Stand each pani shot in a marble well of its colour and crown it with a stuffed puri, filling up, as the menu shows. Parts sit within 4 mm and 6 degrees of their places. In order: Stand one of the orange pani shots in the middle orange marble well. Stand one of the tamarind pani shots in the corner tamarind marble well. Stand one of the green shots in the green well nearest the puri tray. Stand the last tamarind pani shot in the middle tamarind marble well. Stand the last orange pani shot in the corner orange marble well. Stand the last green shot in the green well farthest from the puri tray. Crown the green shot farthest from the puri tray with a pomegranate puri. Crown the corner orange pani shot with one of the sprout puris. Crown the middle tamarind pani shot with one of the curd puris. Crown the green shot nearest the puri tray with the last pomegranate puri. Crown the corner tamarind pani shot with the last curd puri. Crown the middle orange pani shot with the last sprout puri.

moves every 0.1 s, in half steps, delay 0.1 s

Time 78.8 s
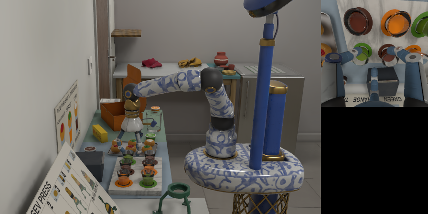C517 R471655615500600500451500413066t500459647i536520647m465520646e548573589

R453498599501518502500e432510532
R453500599501516502500e428512536
R454502597500516500500e429516540
R454508597501516502500e429520546
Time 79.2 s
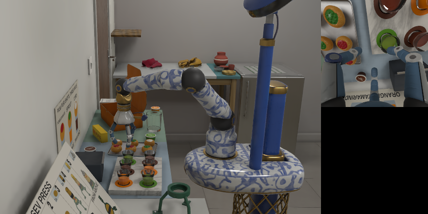C517 R461655637501600500440500420066t500459647i536520647m465520646e532575597

R455516594501514502500e431524549
R460524585501510502500e437528546
R466532571500508503500e447528540
R477536546
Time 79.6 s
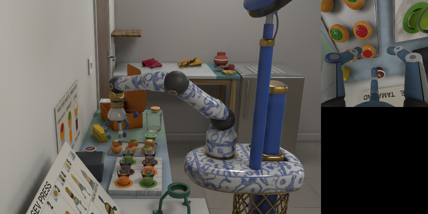C517 R451660657501600500433500426066t500459647i536520647m465520646e516580608

R487532525501502502500
R497520508
hold
R500500500
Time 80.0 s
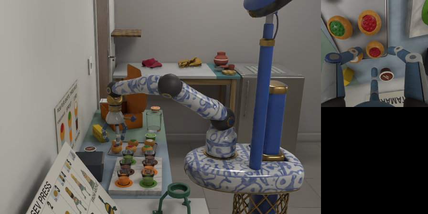C517 R449665662500600500432500427066t500459647i536520647m465520646e510584612

hold
R500500500
R502510499
R502520499
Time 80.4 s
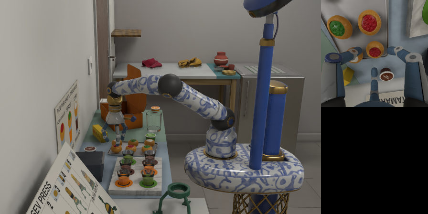C517 R449666662500600500432500427066t500459647i536520647m465520646e510584612

R502528499
R500530500t500502500i498499500m502499500
R500526500t500505500i496498500m504498500
R500520500i496498500e493512495
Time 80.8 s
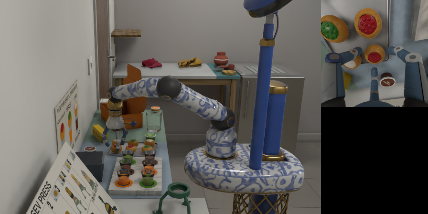C517 R449672662500600500432500427064t500460647i535520647m465520646e509586611

R500512500t500505500i496498500m504498500e496510495
R500506500t500505500i496498500m504498500e499504498
Rt500505500i496498500m504498500e500502500
Rt500505500i496497500m504498500
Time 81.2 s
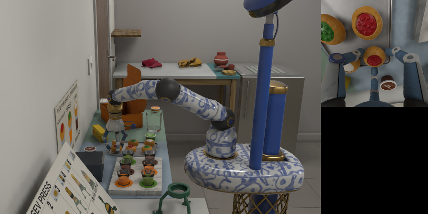C517 R449674662500600500432500427053t500467647i530518647m470517646e508588611

Rt500505500i496497500m504498500
Rt500501500i499500500m501500500
R500498500t500502499i497498499m503498499
R502484499
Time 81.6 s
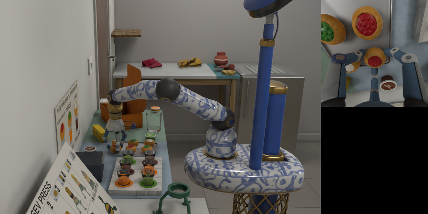C517 R449674662500600500432500427048t500469647i529517647m472517647e508588611

R502466499
R506442489
R513422475e534466487
R523420456e544464475
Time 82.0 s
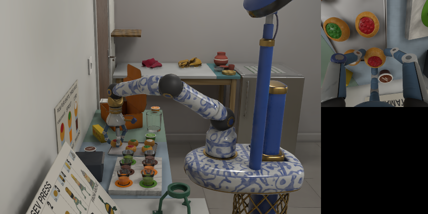C517 R450664660500600500432500427048t500469646i528516647m472516646e511584611

R530432437e554466467
R536446422e563470459
R540464415e566476457
R544482410e566482454
